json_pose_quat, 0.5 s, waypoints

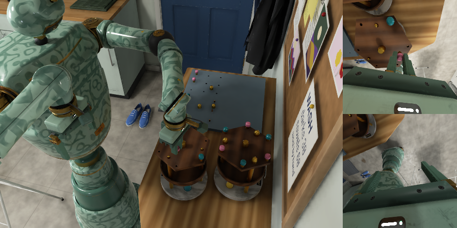R 273 -201 418, 0 0 -100, 0 -100 0, 110. L 497 -34 285, -1 1 -100, -17 -99 0, 16. Base. Camera 744 -541 1016, -32 63 -71, 91 41 -5
{"right": {"position": [0.273, -0.201, 0.418], "rotation": [0.001, 1.000, 0.000, -0.001], "gripper": 0.110}, "left": {"position": [0.497, -0.034, 0.285], "rotation": [0.002, -0.996, 0.086, 0.005], "gripper": 0.016}, "base": [0.000, 0.000, 0.000]}

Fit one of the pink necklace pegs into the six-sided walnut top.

{"right": {"rotation": [0.000, 1.000, 0.000, 0.000]}, "left": {"position": [0.506, -0.062, 0.265], "rotation": [0.000, -0.995, 0.099, -0.001], "gripper": 0.000}}
